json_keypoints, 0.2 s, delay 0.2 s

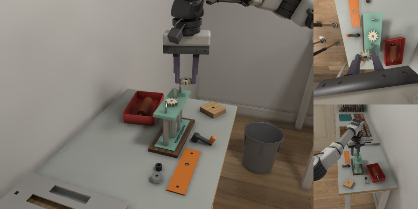R 715 143 168, -1 0 -100, 93 35 -1, 33. Base. Camera 449 726 451, 46 -74 -49, -86 -51 -2
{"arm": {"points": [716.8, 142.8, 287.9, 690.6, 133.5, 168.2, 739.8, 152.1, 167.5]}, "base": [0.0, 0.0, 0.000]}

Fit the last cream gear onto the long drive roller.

{"arm": {"points": [734.9, 162.3, 283.7, 725.0, 158.6, 163.7, 743.4, 166.6, 163.7]}, "base": [0.0, -0.1, 0.000]}
